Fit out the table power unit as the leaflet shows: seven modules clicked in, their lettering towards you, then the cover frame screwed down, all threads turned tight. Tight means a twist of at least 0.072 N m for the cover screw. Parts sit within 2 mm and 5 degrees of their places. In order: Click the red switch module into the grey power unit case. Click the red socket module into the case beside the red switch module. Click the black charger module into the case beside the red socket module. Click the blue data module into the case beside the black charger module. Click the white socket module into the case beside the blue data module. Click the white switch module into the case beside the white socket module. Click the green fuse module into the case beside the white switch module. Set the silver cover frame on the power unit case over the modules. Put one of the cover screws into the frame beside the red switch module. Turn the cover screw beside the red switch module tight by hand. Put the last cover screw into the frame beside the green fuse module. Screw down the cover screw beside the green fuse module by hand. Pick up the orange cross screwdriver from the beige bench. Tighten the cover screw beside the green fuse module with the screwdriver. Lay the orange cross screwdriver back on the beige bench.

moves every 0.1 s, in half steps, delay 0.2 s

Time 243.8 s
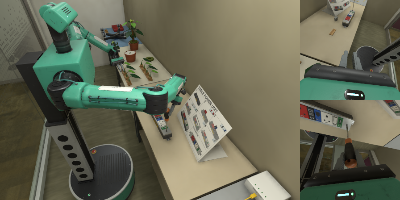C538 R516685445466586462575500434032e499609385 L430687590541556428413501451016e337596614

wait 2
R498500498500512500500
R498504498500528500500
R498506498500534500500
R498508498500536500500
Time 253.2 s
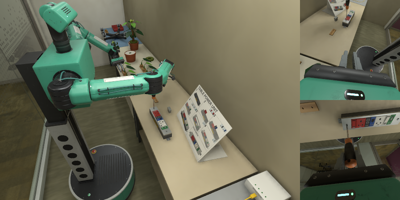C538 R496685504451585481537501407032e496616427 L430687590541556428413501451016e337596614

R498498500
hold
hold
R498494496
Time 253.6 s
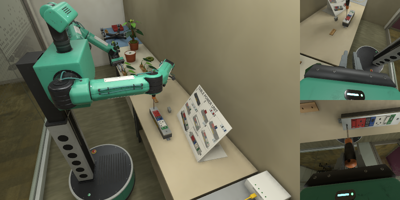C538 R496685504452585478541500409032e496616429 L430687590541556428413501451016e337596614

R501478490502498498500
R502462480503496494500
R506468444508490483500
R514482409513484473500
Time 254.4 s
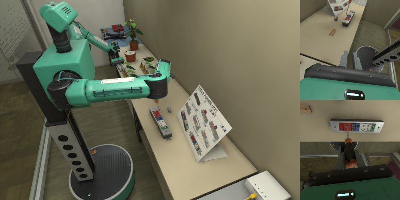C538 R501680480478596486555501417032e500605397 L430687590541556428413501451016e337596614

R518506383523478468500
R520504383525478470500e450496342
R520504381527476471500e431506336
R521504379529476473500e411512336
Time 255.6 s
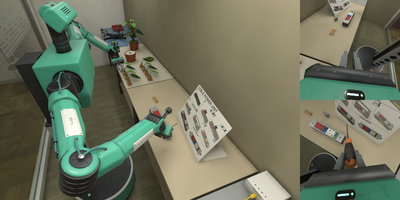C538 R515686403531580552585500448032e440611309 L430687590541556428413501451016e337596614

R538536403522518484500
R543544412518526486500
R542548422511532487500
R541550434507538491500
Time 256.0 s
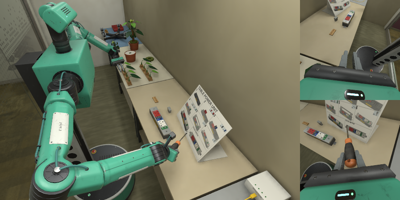C538 R523695382547565559578501437032e429613306 L430687590541556428413501451016e337596614

R542550446507540495500
R541554450505540494500
R539560452503542494500e525538513
R539562454505542494500e527544515
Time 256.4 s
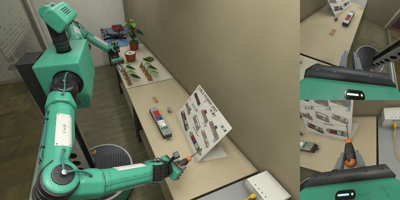C538 R533706368566560545556500417032e432617307 L430687590541557428413501451016e337596614

R530576461502532496500e528554519
R518590480502520496500e532566525
R507588493502510498500
R502566502
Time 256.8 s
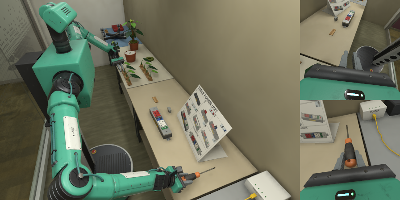C538 R540724359577557528534500406032e438629311 L430687590541557428413501451016e337596614

R498540504
hold
R498500502
hold
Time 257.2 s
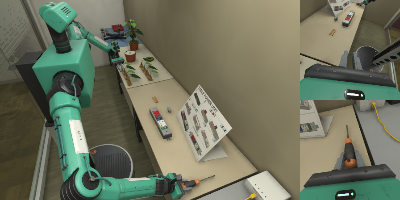C538 R540734359577557527533500406032e439636313 L430687590541557428413501451016e337596614

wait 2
R500496502
R500498504500500498500
hold
R498498502
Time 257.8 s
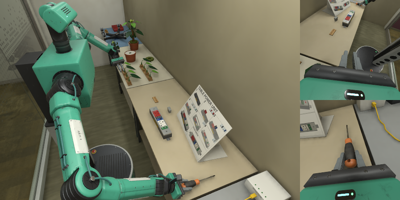C538 R540733359577557527533500406032e440636314 L430687590541557428413501451016e337596614

hold
hold
hold
R498504498
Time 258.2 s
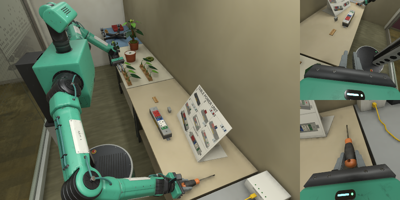C538 R540734360578557527533500406032e440636314 L430687590541557428413501451016e337596614

R498508498
R498510498
R498508498
R498498500
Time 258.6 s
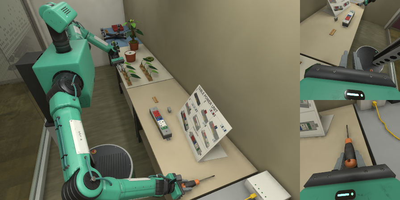C538 R540735359578556527533500406032e439638314 L430687590541556428413501451016e337596614

hold
hold
hold
hold
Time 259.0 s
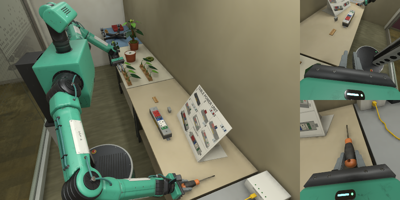C538 R540735359578557527533500406032e439637314 L430687590541557428413501451016e337596614

hold
R498498500500500500524
hold
R500498500
hold
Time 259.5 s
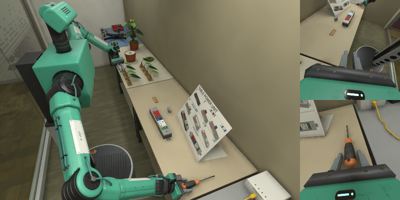C538 R540735360578557527533500406056e440637314 L430687590541556428413501451016e337596614

R498494500
R498476500
R498452500
R494422503500498500500
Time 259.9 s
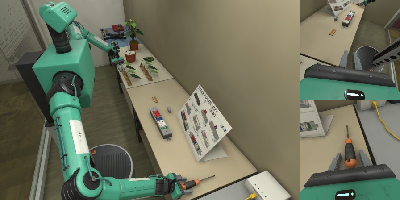C538 R540733360578557527533500406056e439636313 L430687590541557428413501451016e337596614

R486398515500494500500
R469390531500486500500
R453398545500478502500
R455418546500478500500
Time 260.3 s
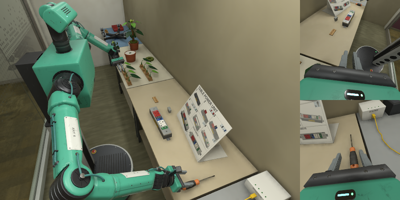C538 R537713363576557531538500407056e434622308 L430687590541556428413501451016e337596614

R466438539500482500500
R471450531500484502500
R473452529500486500500
R473456527500488500500
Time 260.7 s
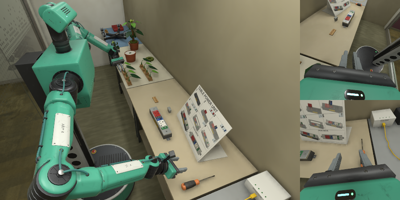C538 R529698372571558541550500413056e428613305 L430687590541556428413501451016e337596614

R478466522500490500500
R487482511500494500500
hold
hold
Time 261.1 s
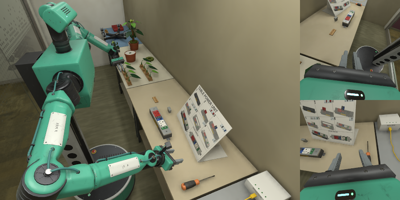C538 R524691376568558546556500417056e423611304 L430687590541556428413501451016e337596614

R500498498
hold
hold
hold
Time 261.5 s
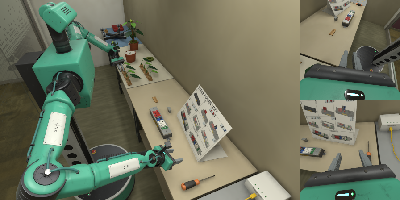C538 R525691376568558546556500417056e423611304 L430687590541557428413501451016e337596614

hold
hold
hold
hold
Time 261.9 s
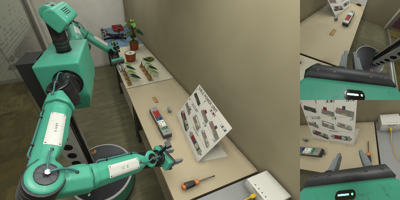C538 R525691376568558546556500417056e423611304 L430687590541557428413501451016e337596614

hold
hold
hold
hold
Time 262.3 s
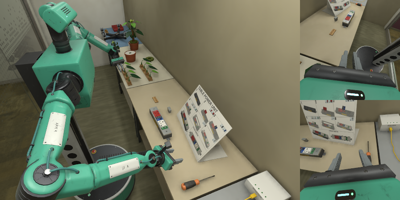C538 R525691376568558546556500417056e423611304 L430687590541556428413501451016e337596614

done
